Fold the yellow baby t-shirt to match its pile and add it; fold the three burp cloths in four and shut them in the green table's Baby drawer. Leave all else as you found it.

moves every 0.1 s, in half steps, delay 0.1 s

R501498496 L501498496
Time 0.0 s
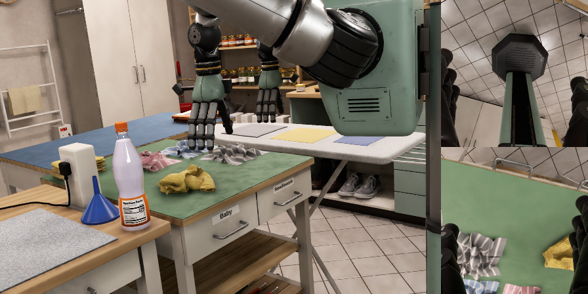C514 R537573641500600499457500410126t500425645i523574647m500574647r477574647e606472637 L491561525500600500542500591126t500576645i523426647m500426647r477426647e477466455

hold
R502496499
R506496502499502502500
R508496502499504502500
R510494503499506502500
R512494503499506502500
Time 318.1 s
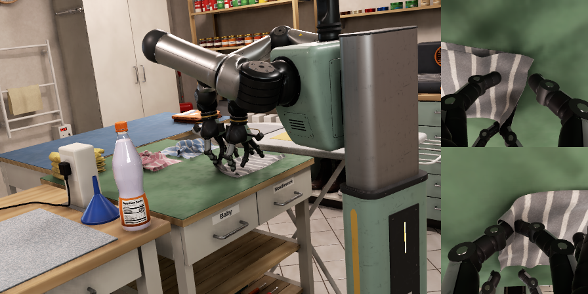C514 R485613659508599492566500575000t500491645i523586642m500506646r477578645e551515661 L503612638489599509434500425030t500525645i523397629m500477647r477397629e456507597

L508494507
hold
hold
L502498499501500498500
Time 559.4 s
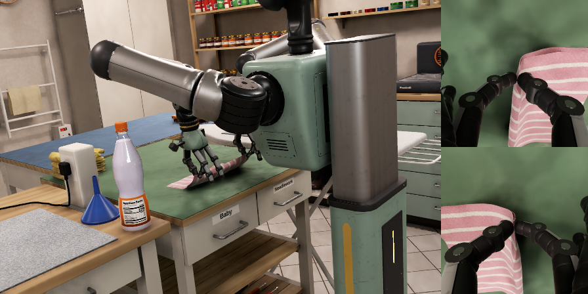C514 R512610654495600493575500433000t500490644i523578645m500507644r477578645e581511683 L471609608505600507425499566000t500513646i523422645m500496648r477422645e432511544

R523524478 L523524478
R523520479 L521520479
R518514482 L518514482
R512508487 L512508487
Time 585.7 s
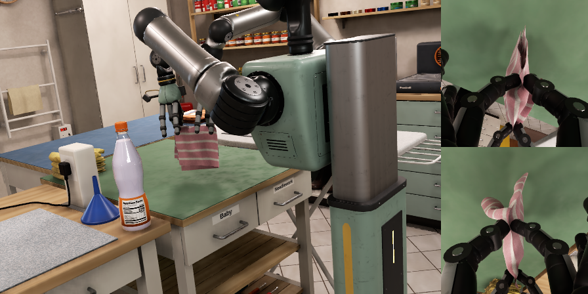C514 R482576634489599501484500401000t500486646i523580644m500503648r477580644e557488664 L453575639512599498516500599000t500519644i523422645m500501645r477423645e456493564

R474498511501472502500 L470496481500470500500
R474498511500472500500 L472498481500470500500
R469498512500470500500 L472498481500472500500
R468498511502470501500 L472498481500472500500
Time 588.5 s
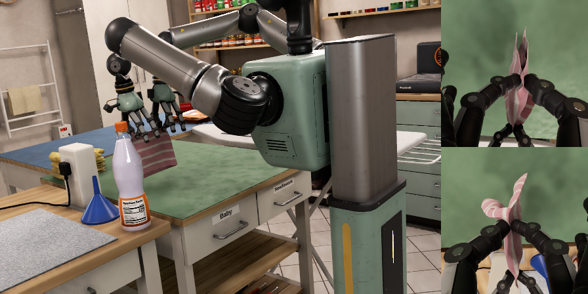C514 R441577650492599491575500434000t500486646i523580644m500503648r477580644e526494643 L422576628508599509425500566000t500519644i523422645m500501645r477423645e442498551

hold
hold
hold
hold
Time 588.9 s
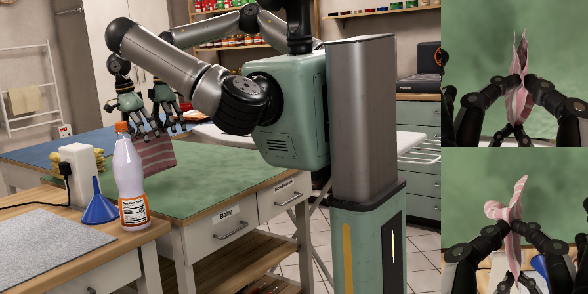C514 R442577650492599491575500434000t500486646i523580644m500503648r477580644e527494644 L422576628508599509425500566000t500519644i523422645m500501645r477423645e442498551

hold
hold
hold
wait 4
R508506494 L508506494
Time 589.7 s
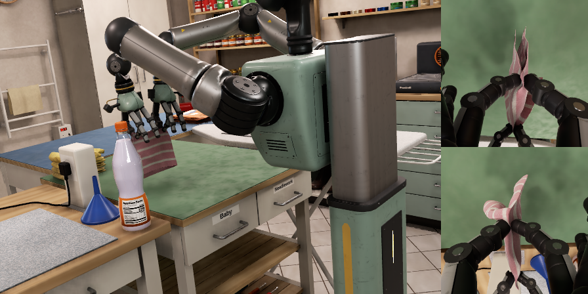C514 R442577650492599491575500434000t500486646i523580644m500503648r477580644e527494643 L422576628508599509425500566000t500519644i523422645m500501645r477423645e442498551

R514516489498500499500 L514516489502500501500
R519522485 L521522485
R523522479 L524524482
R528520475 L528520477500502500500
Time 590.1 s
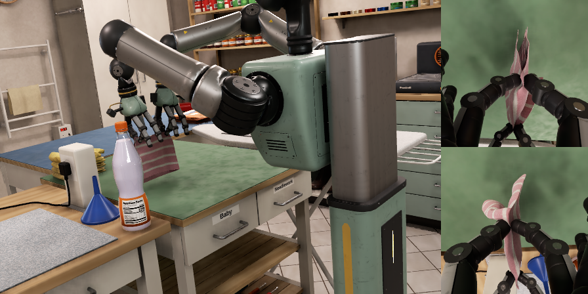C514 R445581647492599490575500433000t500486646i523580644m500503648r477580644e529494647 L425581625508599509425500566000t500519644i523422645m500501645r477423645e439500546

R530518475 L531516473
R531516473 L533514472
R533514472e513494512 L533516472
R533514472 L531514472
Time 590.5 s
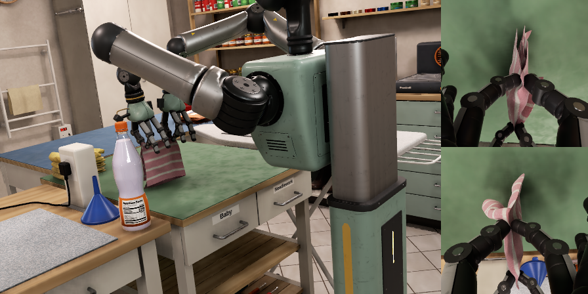C514 R450585642492599490575500434000t500486646i523580644m500503648r477580644e532494651 L431584620508599509426500567000t500519644i523422645m500501645r477423645e436501541

R533512472 L533512472
R533514472 L533512472
R533512474 L533512472
R533512474 L531512472e495502480
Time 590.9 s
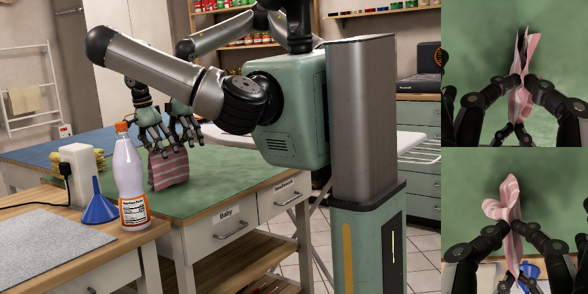C514 R458589636492599490575500433000t500486646i523580644m500503648r477580644e537493655 L439588614508599509426499567000t500519644i523422645m500501645r477423645e433503534

R531512472 L531514472
R531514472 L531514472
R533516474 L531514473
R531516473 L531516473
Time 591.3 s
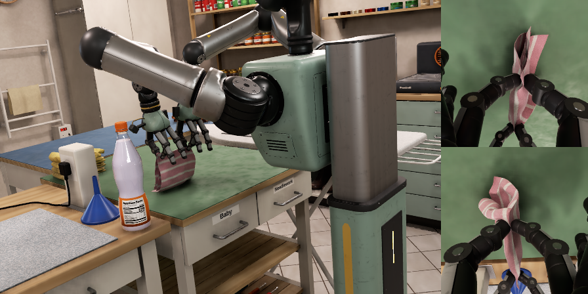C514 R465592630492599491575500433000t500486646i523580644m500503648r477580644e540493658 L445591608508599509426499567000t500519644i523422645m500501645r477423645e431504529

R531516473 L531516473
R530518475 L531516473
R530518475 L531516473
R528518475e499502502 L530520475
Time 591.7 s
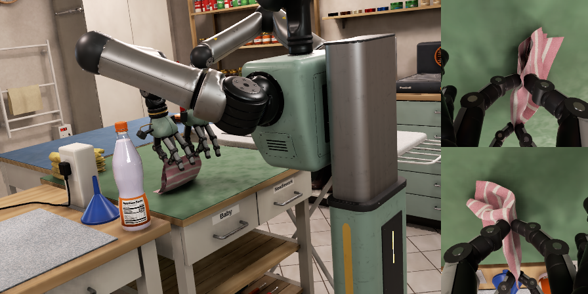C514 R470595625492599490575500433000t500486646i523580644m500503648r477580644e541494659 L450595603508599509426499567000t500519644i523422645m500501645r477423645e430505526

R528520475 L528522475
R528522477 L528522475
R528524477 L528522477
R528526477 L528524477
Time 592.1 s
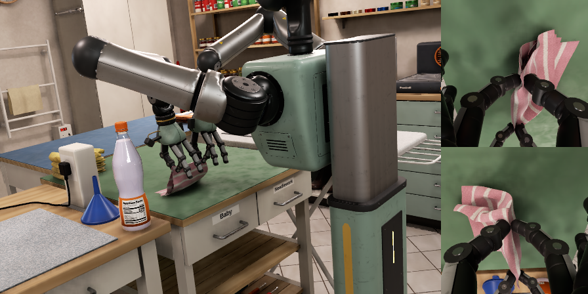C514 R476600619492599490575500433000t500486646i523580644m500503648r477580644e542495660 L456600598508599509426500567000t500519644i523422645m500501645r477423645e429508524

R528524477 L528524477e497508497
R528524477 L528524477e497506497
R528524477 L528522477
R528524477 L526522476
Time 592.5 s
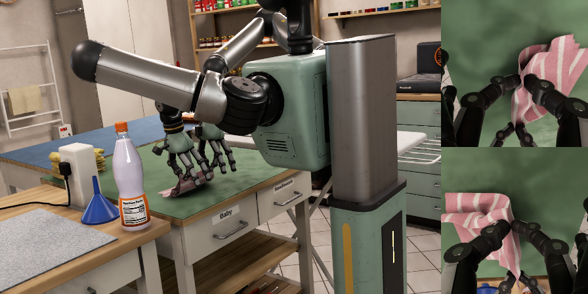C514 R482607614492599490575500433000t500486646i523580644m500503648r477580644e540498662 L463606592508599509426500567000t500519644i523422645m500501645r477423645e427511523

R528524477 L526524474
R528522477 L528522475
R528520477 L529520477
R527518479 L527518479
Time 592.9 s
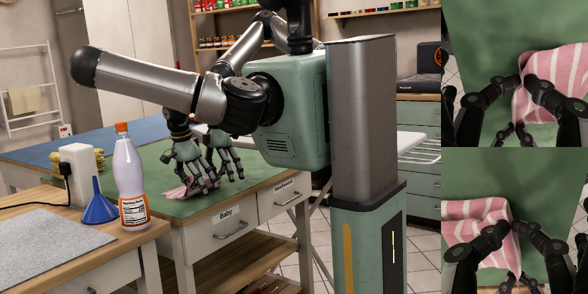C514 R487612609492599490575499433000t500486646i523580644m500503648r477580644e539500662 L468611588508599509426500567000t500519644i523422645m500501645r477423645e426513522

R525516480e489504495 L525516480
R520512483 L520510483
R516506488 L514506487
R510502495 L508502494
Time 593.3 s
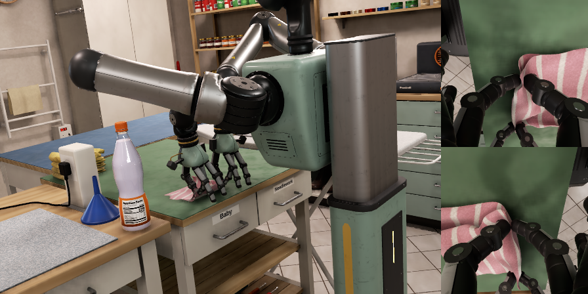C514 R492615605492599490575499433000t500486646i523580644m500503648r477580644e537502661 L472614583508599509426500567000t500519644i523422645m500501645r477423645e426515523

hold
L502498499
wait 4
L504498501
hold
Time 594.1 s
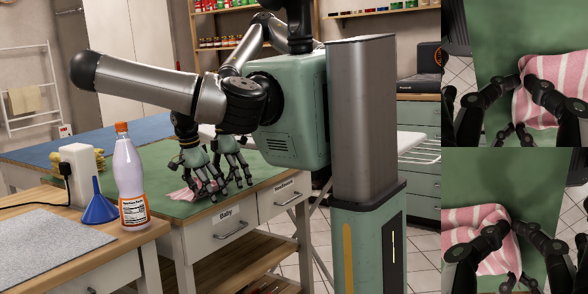C514 R492615605492599490575499433000t500486646i523580644m500503648r477580644e537502661 L473614583508599509426500567000t500519644i523422645m500501645r477423645e426515523

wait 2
Rt500507497i500502499m500491495r500503499 Lt500491497i500497499m500512493r500497499
Rt500500498i500510494m500502498r500510495 Lt500496499i500488494m500499498r500488494
Rt500493499i500514492m500514499r500516490 Lt500503501i500483490m500483501r500481489
Rt500490499i500517489m500518499 Lt500505501i500480487m500478501r500482488
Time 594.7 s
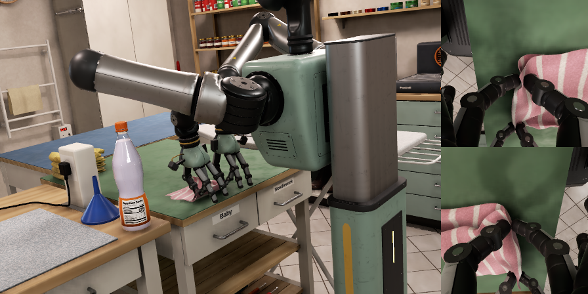C514 R492615605492599490575499433000t500487645i523582643m500504647r477583643e537502661 L473614583508599509426500567001t500518644i523419644m500500645r477419644e426515523

Rt500490500i500514490m500517500r500513491 Lt500507502i500487491m500479502r500487491
Ri500509493m500510500r500509493 Lt500504501i500490492m500488501r500490492
Ri500505496r500506495 Li500496496r500494495
Ri500503498 Lt500501500m500499500
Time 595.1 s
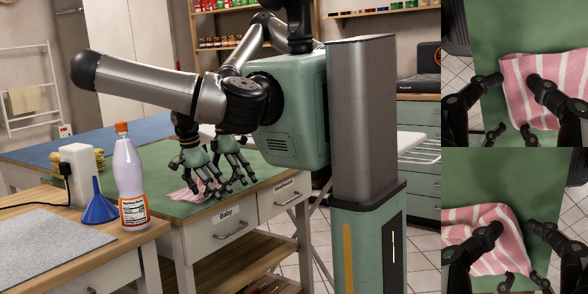C514 R492615605492599490575499433026t500478645i523600631m500521646r477601631e537502661 L473614583508599509426500567027t500523645i523400632m500479646r477400632e426515523

Rr500504497
Rr500504496
hold
Rr500501499
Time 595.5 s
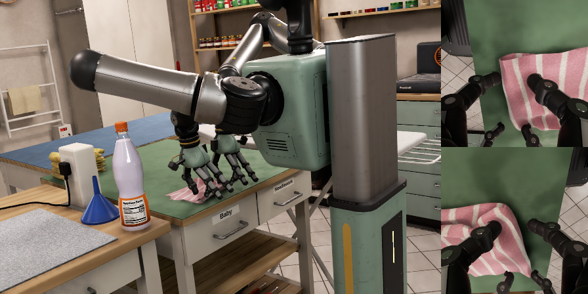C514 R492615605492599490575499433028t500476645i523603629m500522646r477602630e537502661 L473614583508599509426500567028t500524645i523398629m500478646r477397629e426515523

hold
hold
R506494495 L505494497
R511484491502500501500 L511486491
R515474492 L512474489501498498500
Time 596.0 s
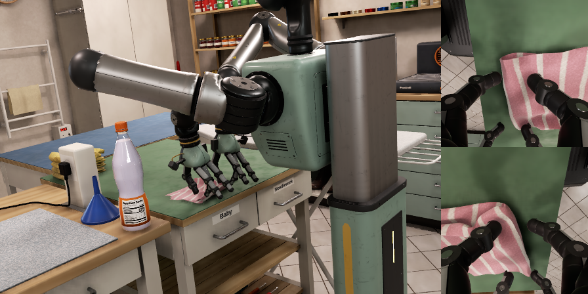C514 R493614604492599491575500433029t500476645i523602630m500522646r477603629e537500661 L474613583508599509426500567029t500524645i523398629m500478646r477397629e426514523

R515464498 L505464491
R514460510 L496460493503500497500e505482462
R517462520499500502500 L489460495e504484457
R519464526 L485464496503500497500e503490459
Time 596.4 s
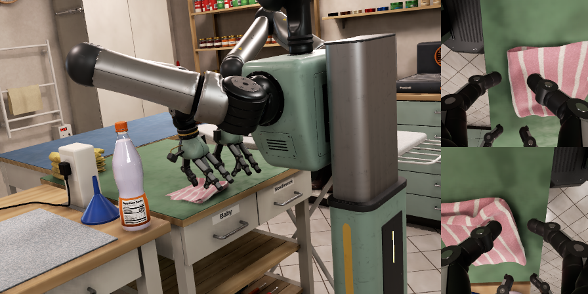C514 R496606606491599491575501433029t500476645i523602630m500522646r477603629e544496662 L473605581510599511425500567029t500524645i523398629m500478646r477397629e427511515

R520466533 L480466498503500497500
R518472532498500499500 L477470500
R515480527 L479478502502500499500
R511488518 L487486502
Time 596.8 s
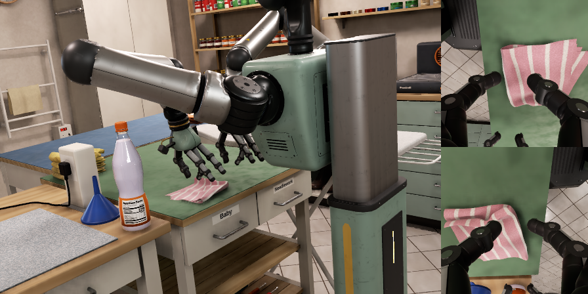C514 R499600613491599490575500433029t500476645i523602630m500522646r477603629e554493667 L468599581512598513425500567029t500524645i523398629m500478646r477397629e427510507

hold
hold
hold
B497499500
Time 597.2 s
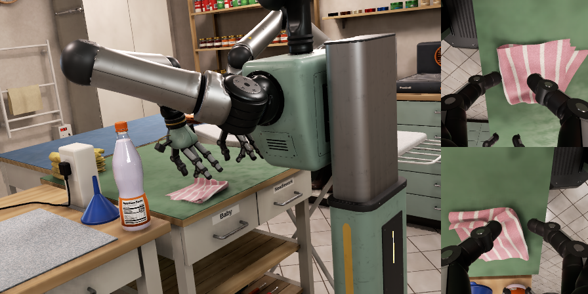C514 R500599614491599490575500433029t500476645i523602630m500522646r477603629e555493667 L467598581512598514425500566029t500524645i523398629m500478646r477397629e428510506

B489497500
B477494500
R509496496 B464490500
B454487500
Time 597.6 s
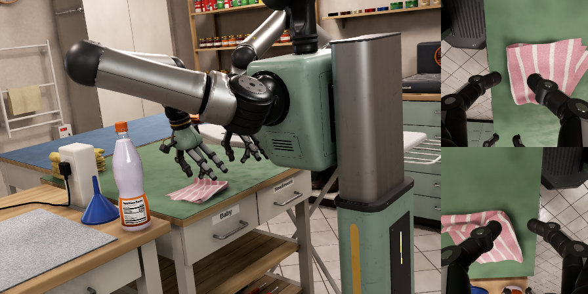C514 R508600610492599490575499433029t500476645i523602630m500522646r477603629e564493663 L475598577512598513425500566029t500524645i523398629m500478646r477397629e436509502

B447486499
B443484499
B440483500
B441484500
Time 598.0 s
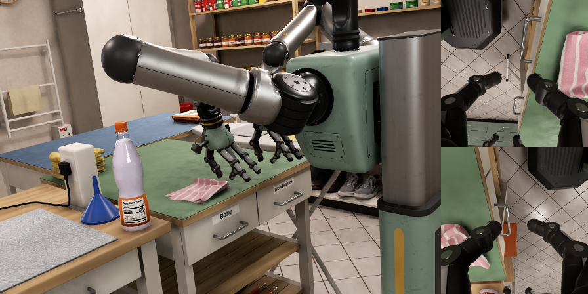C514 R532599598491599490575500433029t500476645i523602630m500522646r477603629e587493652 L499598565512598514425500567029t500524645i523398629m500478646r477397629e459510491

B442485500
B448486500
B456488500
B467490500
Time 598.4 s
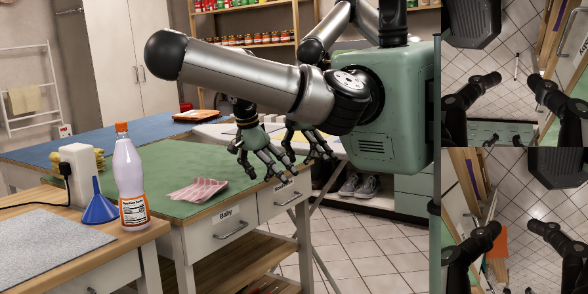C514 R552599588491599490575500433029t500476645i523602630m500522646r477603629e604493643 L519598555512598514425500567029t500524645i523398629m500478646r477397629e476510483

B478493500
B490497500
hold
hold
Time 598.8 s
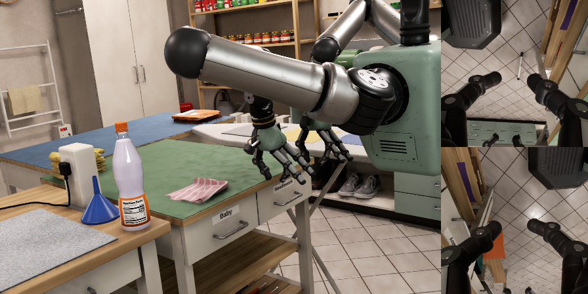C514 R559599585491599490575500433029t500476645i523602630m500522646r477603629e614493638 L526598552512598514425500567029t500524645i523398629m500478646r477397629e486510478

L484506512503500503500 B500500500
L474512526505500506500
L462520537508500509500
L452528544509500511500
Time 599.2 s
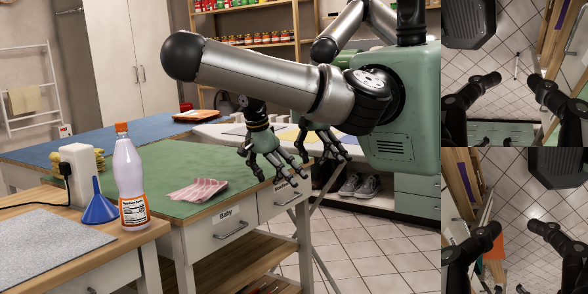C514 R559599585491599490575500433029t500476645i523602630m500522646r477603629e614493638 L521600556510598516425497567029t500524645i523398629m500478646r477397629e485511479

L452536542511500514500
L460538536512500516500e493516519
L475538528517500520500e494516513
L483540522521500523500
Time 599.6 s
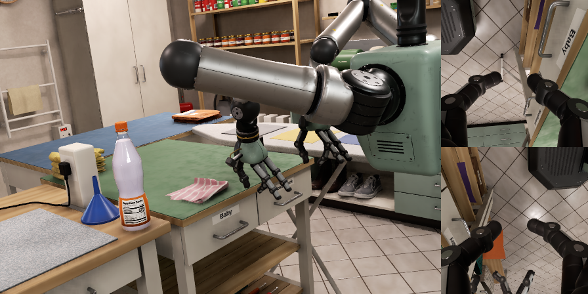C514 R558599585491599490575500433029t500476645i523602630m500522646r477603629e614493638 L510610566497597525427481566029t500524645i523398629m500478646r477397629e484516484

L488540519522500523500
L491544516521500521500
L492546514521500523500
L492548514522500523500
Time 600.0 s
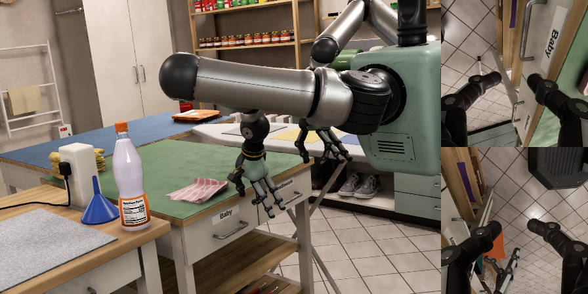C514 R559599585491599490575500433029t500476645i523602630m500522646r477603629e614493638 L507620570481590540432459561029t500524645i523398629m500478646r477397629e482523487

L492546514523500521500
L490548514523500521500e489558501
L490550514522500523500
L492548512521500523500e497582476
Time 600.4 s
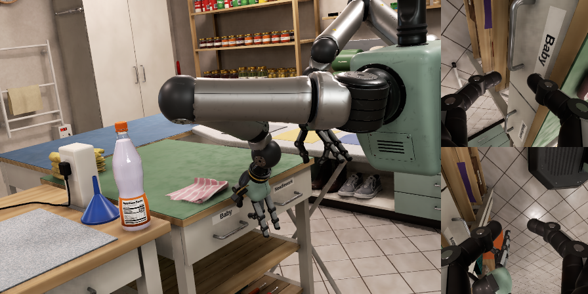C514 R559599585491599490575500433029t500476645i523602630m500522646r477603629e614493638 L504629574469580552440442554029t500524645i523398629m500478646r477397629e480532488

L493542508518500518500e502582459
L496534507516500515500e503570459
L496528507515500513500e505556470
L494524505511500512500e505540491
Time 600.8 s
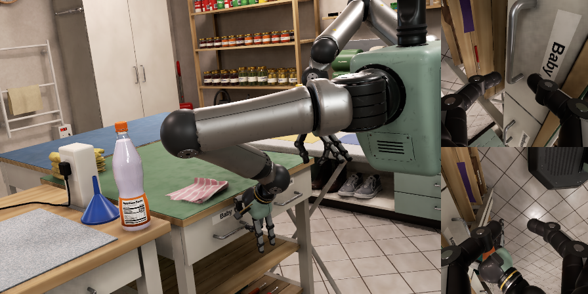C514 R559599585491599490575500433029t500476645i523602630m500522646r477603629e614493638 L502638576459569560448428546029t500524645i523398629m500478646r477397629e480549482

L493516502508500509500e503526505
L498506501505500506500e502512509
Le500504506
hold
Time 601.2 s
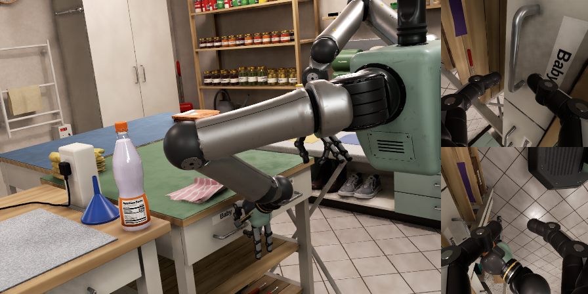C514 R559599585491599490575500433029t500476645i523602630m500522646r477603629e614493638 L501641576455564563452424543029t500524645i523398629m500478646r477397629e480555481

hold
hold
L499502502e501510496
L496506505e502514492
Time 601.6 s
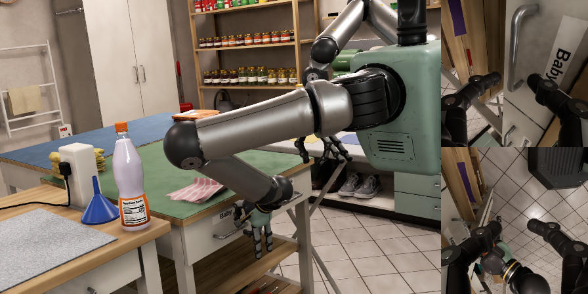C514 R559599585491599490575500433029t500476645i523602630m500522646r477603629e614493638 L501642576455563563452424543029t500524645i523398629m500478646r477397629e481555481

L494508507e503514490
L493510508e503516497
L491512508e504518495
L493512510e504518495
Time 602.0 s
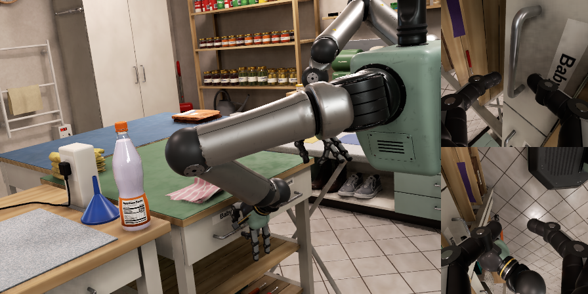C514 R559599585491599490575500433029t500476645i523602630m500522646r477603629e614493638 L499644578455564563452424543029t500524645i523398629m500478646r477397629e481559480

L493512508e504516495
L493510508502500501500e503514497
L494506505
L499504504
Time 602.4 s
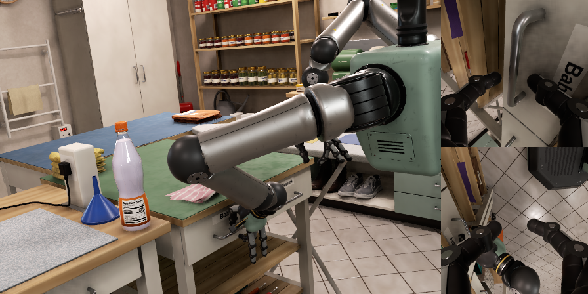C514 R559599585491599490575500433029t500476645i523602630m500522646r477603629e614493638 L497646580455563563452423543029t500524645i523398629m500478646r477397629e482562479

L501502502
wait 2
Lt500498500m500501500
Lt500495500m500504500
hold
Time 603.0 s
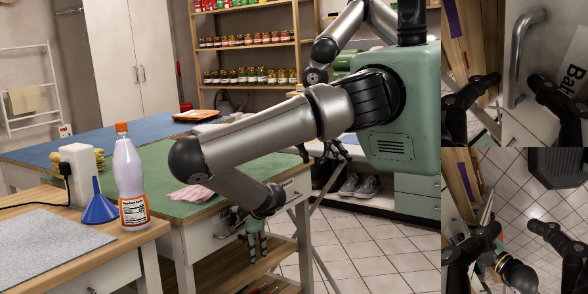C514 R559599585491599490575500433029t500476645i523602630m500522646r477603629e614493638 L497647580455563563452423543028t500523645i523398629m500478646r477397629e482562480

Lt500495500m500504500
Lt500495500m500504500
Lt500495500m500504500
Lt500495500m500504500
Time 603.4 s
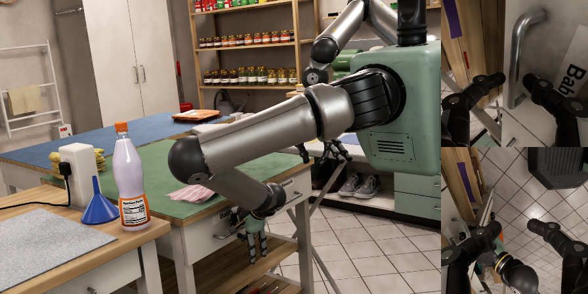C514 R559599585491599490575500433029t500476645i523602630m500522646r477603629e614493638 L497647580455563563452423543017t500518645i523398629m500483646r477397629e482562480

Lt500495500m500504500
Lt500495500m500504500
Lt500495500m500504500
Lt500495500m500505500
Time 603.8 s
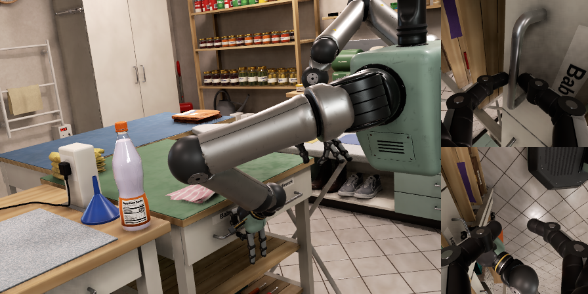C514 R559599585491599490575500433029t500476645i523602630m500522646r477603629e614493638 L497647580455563563452423543007t500512645i523398629m500487647r477397629e482562480

Lt500499499m500501499
Lt500490495i500502502m500515493r500503503
Lt500481490i500504504m500528484r500506505
Lt500475486i500506505m500536477
Li500506505r500506505
Li500506505r500506505
